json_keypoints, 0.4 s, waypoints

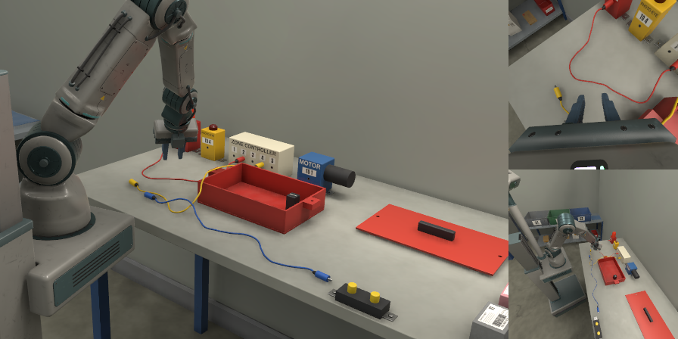R 509 -35 899, 39 31 -86, 63 -78 1, 31. Base. Camera -874 -802 1470, 87 33 -36, 37 -93 5
{"arm": {"points": [462.0, -73.0, 1002.7, 493.0, -15.6, 898.7, 525.2, -55.4, 899.0]}, "base": [0.0, 0.0, 0.000]}

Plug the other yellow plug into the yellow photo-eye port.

{"arm": {"points": [427.7, -8.0, 972.5, 438.0, 57.1, 869.0, 481.4, 30.0, 868.9]}, "base": [0.1, 0.0, 0.000]}
